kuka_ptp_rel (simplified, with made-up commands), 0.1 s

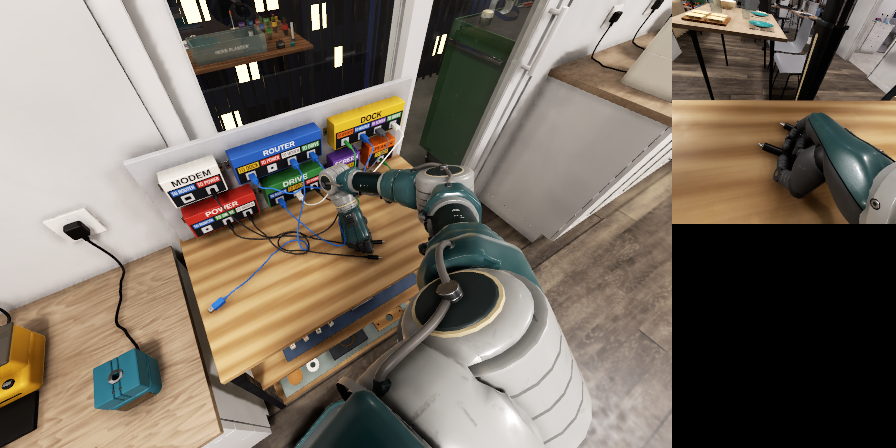R joints 43 57 -67 60 -93 106 52, 349 -456 -3, -29 -32 -90, -73 68 0, 0, tips 18 36 107, 19 57 108, 7 43 75, -10 40 66, -21 39 59. Torso joints 756. Base. Head -46 52. Camera 105 -60 671, 43 -44 -79, -72 -70 0

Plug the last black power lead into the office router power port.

PTP_REL {A1 0.05, A2 -0.14, A3 -0.04, A4 -0.30, A5 -0.07, A6 -0.02, A7 -0.16}
GRIP(0.6)
SET_thumb({thumb_x 0.0, thumb_y 1.4, thumb_z -1.8})
SET_index({index_x -0.1, index_y 0.1, index_z -1.7})
SET_middle({middle_x 0.0, middle_y 0.0, middle_z -1.1})
SET_ring({ring_x 0.1, ring_y 0.0, ring_z -1.0})
